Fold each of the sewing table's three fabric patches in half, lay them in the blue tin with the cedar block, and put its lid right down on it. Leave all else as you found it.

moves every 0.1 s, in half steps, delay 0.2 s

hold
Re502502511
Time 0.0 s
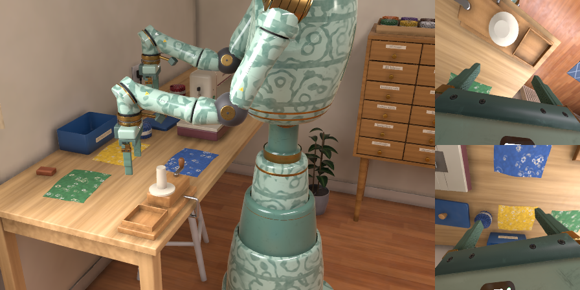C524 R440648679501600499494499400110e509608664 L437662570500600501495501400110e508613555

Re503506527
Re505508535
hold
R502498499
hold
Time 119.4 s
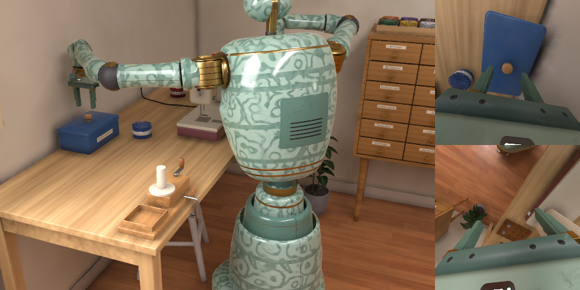C524 R561648768500600499408499460110e633597757 L372660698500600500407500537057e412614637

L518472469
L509486484
hold
hold
hold
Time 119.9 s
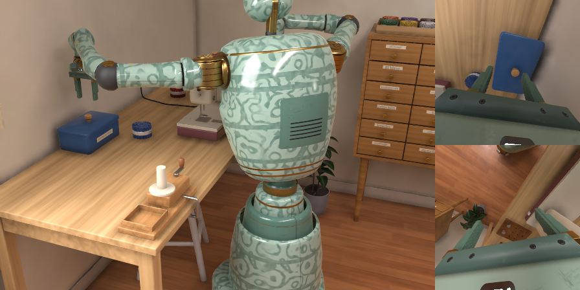C524 R561648768500600500408499460110e633597757 L376651689500600499407500537060e413612629

hold
hold
hold
hold
hold
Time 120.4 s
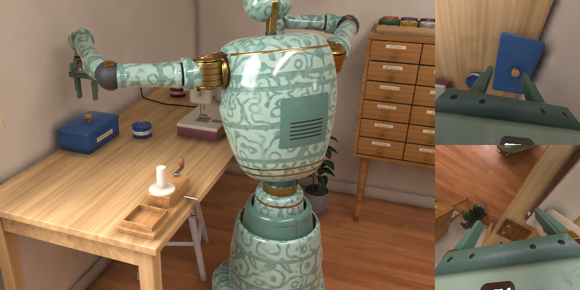C524 R561648768500600500408499460110e633597757 L376651689500600499407501537060e413612629

hold
hold
hold
hold
hold
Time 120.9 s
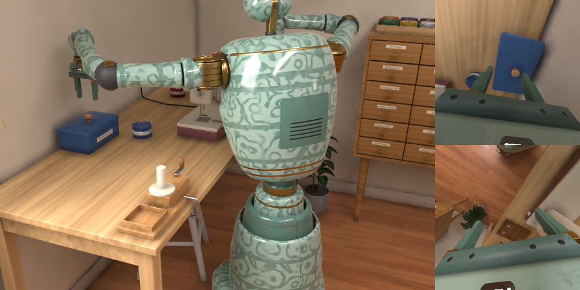C524 R561648768500600500408499460110e633597757 L376651689500600499407501537060e413612629

done
